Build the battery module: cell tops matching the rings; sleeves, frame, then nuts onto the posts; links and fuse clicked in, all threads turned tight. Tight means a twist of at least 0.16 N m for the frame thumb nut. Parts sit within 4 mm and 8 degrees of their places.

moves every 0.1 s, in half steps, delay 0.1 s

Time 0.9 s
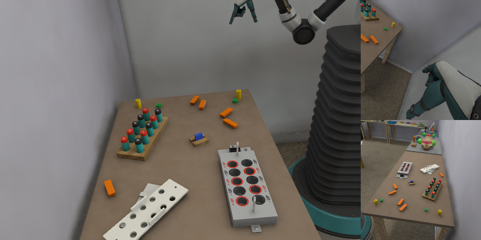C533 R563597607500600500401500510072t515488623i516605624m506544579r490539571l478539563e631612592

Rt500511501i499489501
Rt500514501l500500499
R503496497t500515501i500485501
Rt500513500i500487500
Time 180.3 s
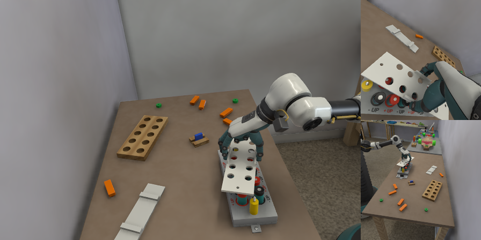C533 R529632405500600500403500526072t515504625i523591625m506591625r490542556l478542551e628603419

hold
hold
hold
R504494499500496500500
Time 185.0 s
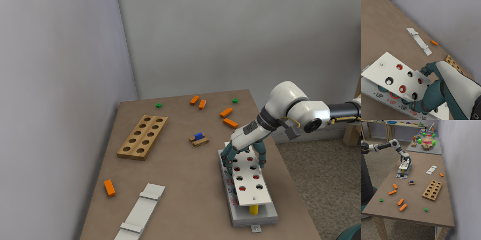C533 R531641403500600501400500497072t515504625i524591626m506591625r490543556l478542551e631607423

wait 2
Rt501511500i500495500m500494499
Rt500499500i500499500m500499500
Rt500498500i500502500m500502500
Rt500496500i500504500m500504500
Rt500495500i500507500m500508500r500499502l500499501
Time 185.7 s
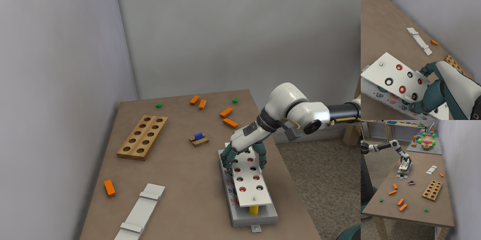C533 R531641403500600501400500497076t515501624i524592626m506592625r490543556l478542551e631608423

Rt500495500r500500504l501498505
Rm500504500r500499503l500498503
Rr500498506l501498506
Rr500498505
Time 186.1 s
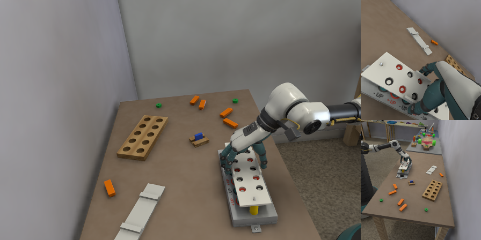C533 R531641403500600501400500497088t515495624i524598626m506599625r490542560l478540554e631608423

hold
R504490499r500500502l500500502
R504480499r500500502
R502466499l500500501
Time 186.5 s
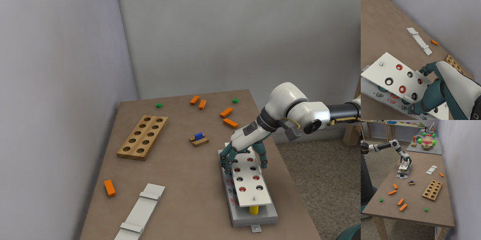C533 R531641403500600501400500497088t515495624i524598626m506599625r490540564l479539559e631608423

R502452499
R502450499
R504456499
R504472499
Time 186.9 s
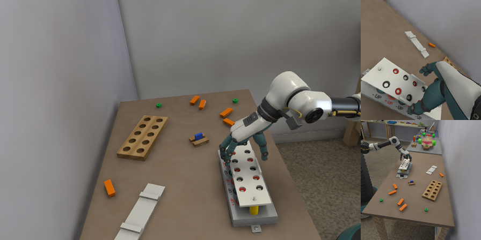C533 R531633403500600501400500497088t515495624i524598626m506599625r490540566l479539559e630606422

hold
hold
hold
Ri499500500m500499500
R502496499t500498500i497502500m499486498
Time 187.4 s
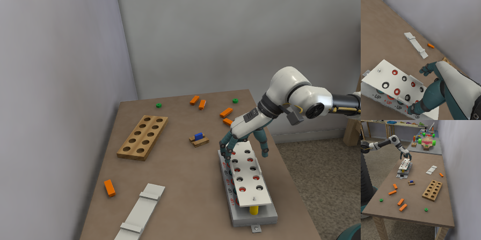C533 R531631403500600501400500497088t515495624i524598626m506599625r490540566l479539559e629605422

Rt500496499i494505499m499459483
Rt500494499i493506498m499451464
Rt500494499i494505498m501462454
Ri497503499m501483467
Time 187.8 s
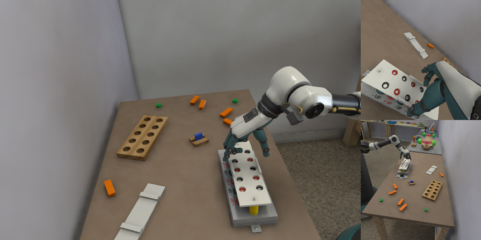C533 R531630403500600501400500497073t515490624i517604624m505553600r490540566l479539559e629605422

Rm501496488
Rm500499495
Rm500500497
R504498505502502499500t500517502i500489502
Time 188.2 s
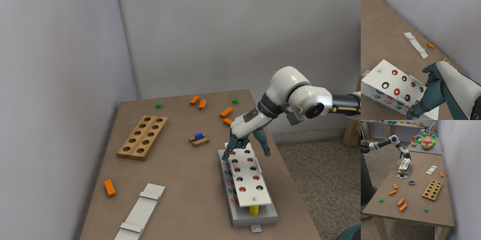C533 R531630403500600501400500497072t515488623i515605624m506544577r490540566l479539559e629605422

R504500520502504499500i500488502
R506504544500510500500i500488501
R509508573498516501500t500509499
R511510595498522501500t500509500
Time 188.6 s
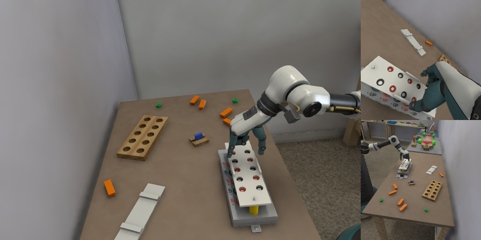C533 R531631409500600501400500502048t515504625i515590627m506544575r490540566l479539559e629607424

R513512607500524500500t500511500i500495499
R512514611500524500500t500512500i500491499
R512514611500524500500t500509500i500490500
R512514611500526500500t500507500i500489500
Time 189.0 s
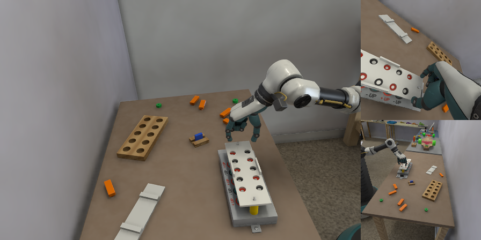C533 R533635430500600500402500518032t515517625i516584625m506544575r490540566l479539559e631612437

R512514611503526501500t500501500i500489500
R512514611503526501500t500502500i500495500
R512512610500524500500t500500499
R512512611500524500500t500506499i500495499m500500499r500500499
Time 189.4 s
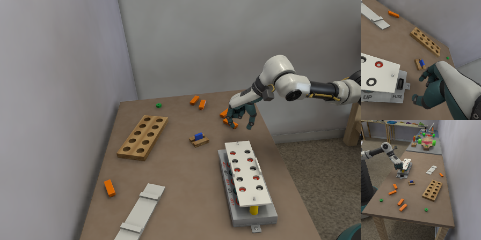C533 R536638452500600501406500535023t515521625i516574626m506544575r490540566l479539559e634615453

R512514611500526500500t500500499i499499500m500500499r499500500
R513514613500526500500t500505499i500494499
R513514613500526500500t500498500i499500500m500500501r500500501
R512514611501526502500m500500501
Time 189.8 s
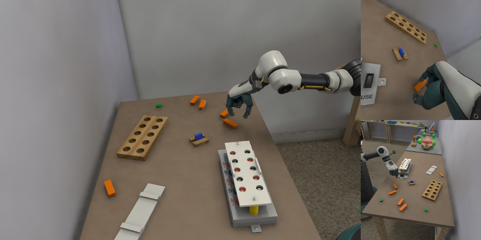C533 R538642475500600500413500550018t515524624i515570625m506543574r490540566l478539559e637614470

R512514611501526502500
R512514611500524500500i500501500
R512512611500524500500
R514514611500526500500
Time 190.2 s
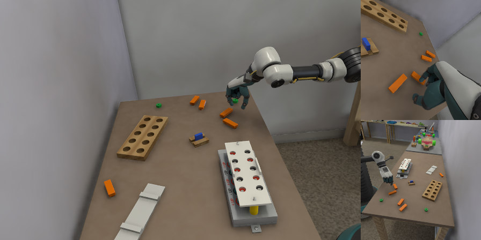C533 R540645497500600500423500564020t515522624i515572625m506543574r490540566l478539559e639609485

R512514611500526500500
R512516610502524499500
R512518603503524501500
R510520583501520502500
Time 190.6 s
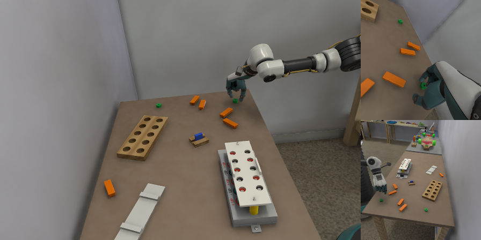C533 R542649519500600500435500576020t515522624i515572625m506543574r490540566l478539559e640604494

R507518554501512502500
R504514526500506500500
R505506509
hold
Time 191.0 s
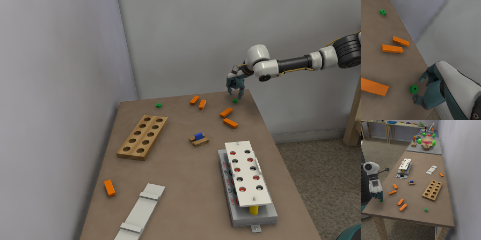C533 R543653529500600499442501581020t515522624i515572625m506543574r490540566l478539559e639601496

hold
R501496497
hold
hold
R501498497502494499500
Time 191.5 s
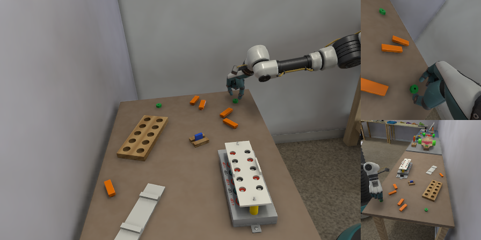C533 R543653529500600499442500581020t515522624i515572625m506543574r490540566l478539559e639601496

R501500497502488499500
R501506497502482499500
R502512499500478500500
R504522499500482500500
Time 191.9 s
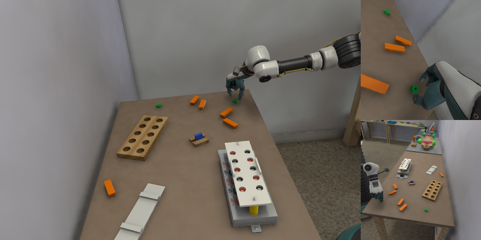C533 R543654529500600501436500577020t515522624i515572625m506543574r490540566l478539559e639602496

R504526499501490502500
R503520497
hold
R501496497500500500500
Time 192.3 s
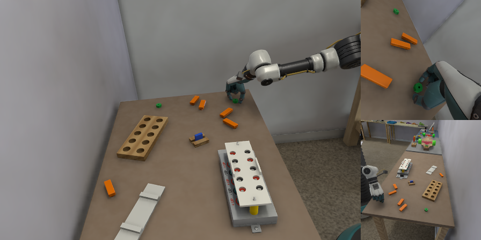C533 R543659529500600501430500571020t515522624i515572625m506543574r490540566l478539559e641603496

R502496499t500504500i500496500
hold
R502498499i500496500
Rt500503500i500496500
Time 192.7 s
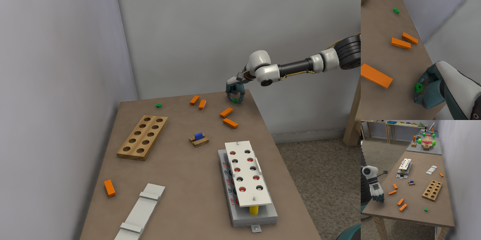C533 R543660529500600501430500571017t515525624i515569625m506543574r490540566l478539559e640603496

Ri500496500
Rt500502500i500496500
Rt500503500i500496500
Ri500496500
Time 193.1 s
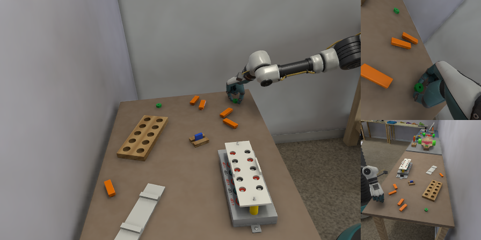C533 R543660529500600500430500571012t515527624i515565625m506543574r490540566l478539559e640603496

Rt500499500i500499500
Rt500504499i500494498m500500499r500500499
Rt501511497i502489496m500500497r500500497l501500498
Rt501516496i502486495
Rm500500497r500500497l501501497
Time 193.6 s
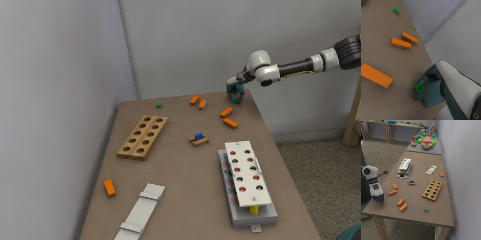C533 R543660529500600501430500571010t515528624i515562625m506543573r490540565l479539559e640603496

Rm500500497r500500497
Rm500500497r500500497l501500498
Rm500500497r500500497l500500498
Rm500500497r500500497l500500498
hold
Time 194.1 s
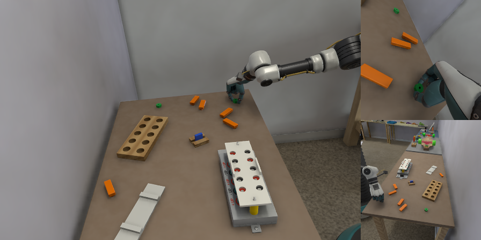C533 R543660529500600501430500571009t515529624i515562625m506544569r490540561l479540555e640603496

R503490495500498500500m500500497r500501497l500501498
R501480489500496500500
R498468469500490500500m500500497l500501498
R494462437500482500500
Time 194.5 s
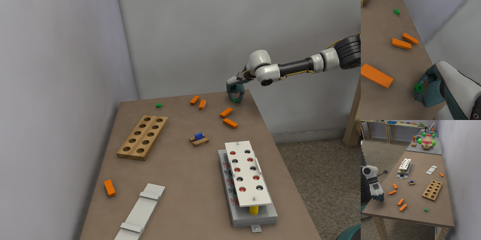C533 R543659528500600501429500571009t515529624i515562625m506544565r491541558l479541553e641602496

R490462411500472500500m500501498r499501499l500501499
R489464394500468500500
R488466390500466500500
R488468389498464501500t502515496r500502499
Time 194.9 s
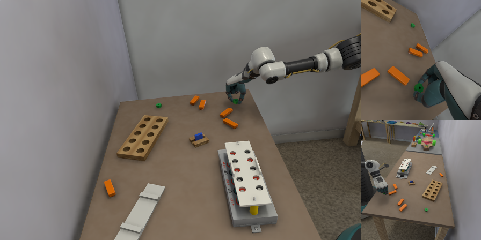C533 R541652514500600501419500558009t515529624i515562625m507545563r490542556l478542551e643604496

R488468389498464501500
R488470389500464500500
R488468389500466500500
R488470389499466498500
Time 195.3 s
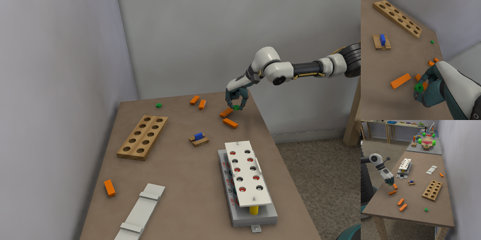C533 R538646492500600501407499537009t515529624i515562625m507545563r490543556l478542551e641608489

R488470389497464499500
R488470390498464501500
R488468390498464501500
R488468389500466500500
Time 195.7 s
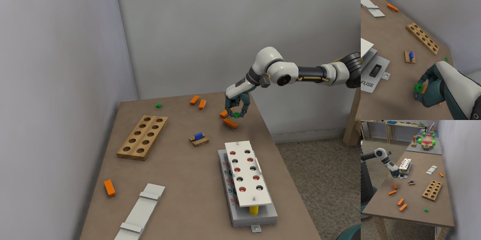C533 R535641470500600500401500514009t516529624i515562625m507545563r490543556l478542551e637612477

R488468389500466500500
R488470389500464500500
R489474394498466501500
R491480398498468501500
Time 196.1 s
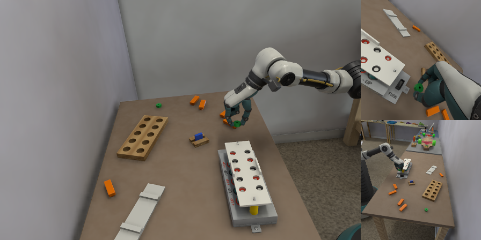C533 R532636448500600500401500490009t516529624i515562625m507545563r490543556l478542551e631612462

R493490418498474501500
R496504447500484500500
R500510475500492500500
R501506491
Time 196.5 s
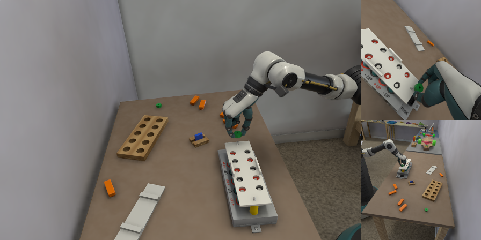C533 R530634432500600500404500472009t516529624i515562625m507545563r490543556l478542551e628610450

hold
hold
hold
R504500499503500501500
R504504499504500501500
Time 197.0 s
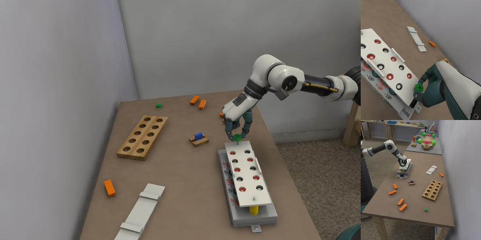C533 R530635431500600500404500471009t516529624i515562625m507545563r490543556l478542551e628610450

R504506499
R502506499
R502506499
R502508499
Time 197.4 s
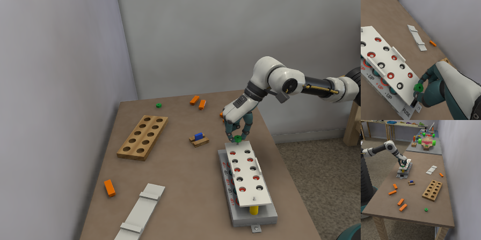C533 R530637431500600502404500471009t516529624i515562625m507545563r490543556l478542551e628611449

hold
hold
hold
R504498499t500515495
R504502499500508500500
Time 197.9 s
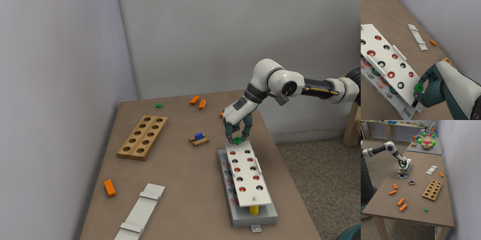C533 R530639431500600502404500471009t516529624i515562625m507545563r490543556l478542551e629611449

R502502499501546502500t501516495i503486496
R502500499501588502500
R502498499501616502500
R501498497501624502500
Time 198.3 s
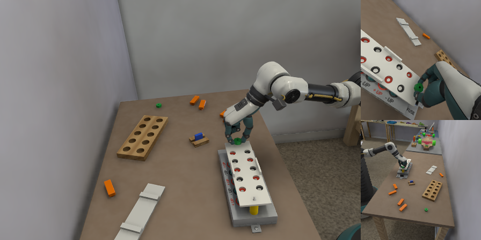C533 R530639431500600501400500498009t515530624i517563625m507545563r490543556l478542551e630612443

R501498497503624501500
R503498497503620503500
R504496499503604503500
R504496499501584502500
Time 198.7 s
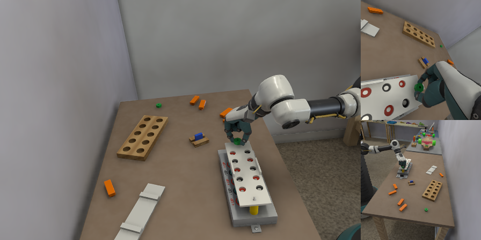C533 R530639431500600501431499572009t514530623i517563625m507545563r490543556l478542551e625604429

R502498499500572500500t505515496
R504496499500558500500t502508498i500491498
R504494499500532500500t500501500i500499500
R504494499500510500500t499498500i500502500
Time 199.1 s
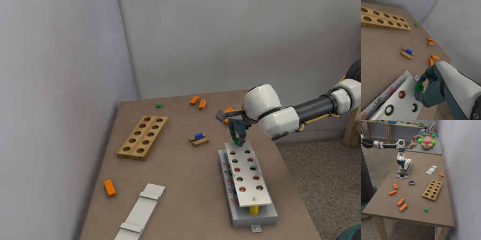C533 R530639431500600502475498597009t514530624i517563626m507545563r490543556l478542551e615589423

R504494499t500496500i501503500
R504494499t500496500i501504500
hold
Ri499502500m500499503r500498502l500499502
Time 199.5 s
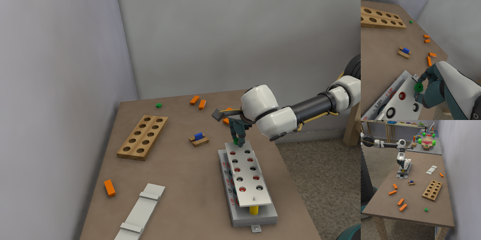C533 R530639431500600502480498598014t513527624i517567626m507545563r490543556l478542551e614587422

Rt501499500i498502499m500499507r500499504l501498503
Rt501499500m500498507r500498507l501498506
Ri499501500m500500506
Rm500500505r500500504l500500503
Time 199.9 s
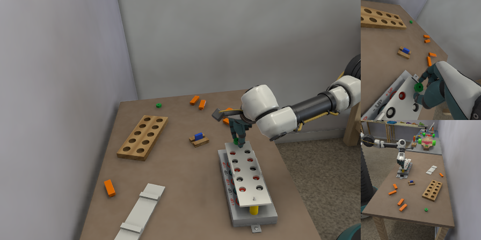C533 R530639431500600502479498598016t514525624i516569625m507543569r490542560l479540554e614587422

Rm500500502r500500502l500500502
Rt501499501m500500502r500500502l500500502
hold
Rm500500502
R502496499500490500500r500499501
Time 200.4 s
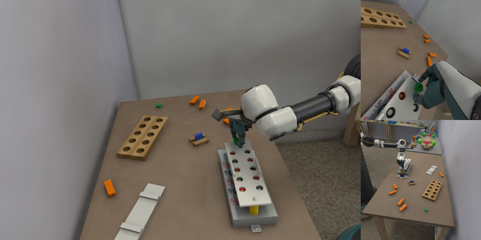C533 R530639431500600502479498598018t515524624i515570626m507543573r490541565l479539559e614587422

R502496499500466500500
R504496499500444500500r500499501
R506496500500432500500
R504496501499416498500
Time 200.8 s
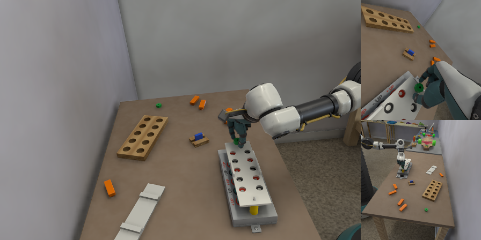C533 R529639431500600502461498592018t515524625i515570626m507543574r490540566l479540559e619595424

R502498499499396498500
R502498499501382497500
R502496499500378500500
R502494499499378498500
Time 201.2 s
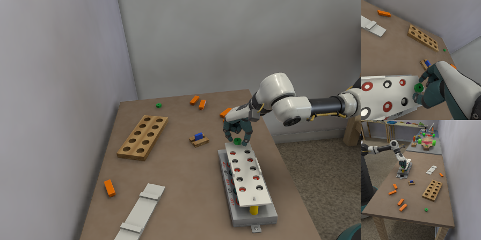C533 R530639431501600502412500548018t515524625i515570626m507543574r490540566l479540559e628609433

R502494499499378498500
R502494499499380498500
R502496499499382498500t500503500i500497500
R502496499497384499500t500506500i500494500
